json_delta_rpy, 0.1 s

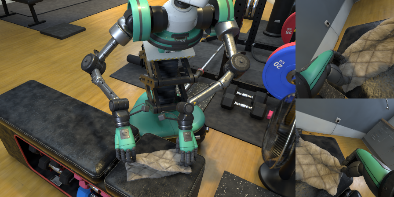R 596 -327 543, 12 6 -99, 99 -3 12, 0, tips 14 39 125, 22 52 126, 3 49 126, -12 47 122, -27 49 109. L 586 -114 482, -8 -7 -99, -100 4 7, 52, tips 15 -14 124, 21 -80 126, 4 -80 125, -13 -81 121, -28 -83 109. Camera 1169 -402 1268, -78 19 -59, 23 97 1

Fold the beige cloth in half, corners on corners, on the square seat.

{"right": {"position": {"x": -6.3, "y": 1.4, "z": 2.2}, "rotation": {"roll": 0.0, "pitch": -2.5, "yaw": 0.1}}, "left": {"grip": 0.52}}
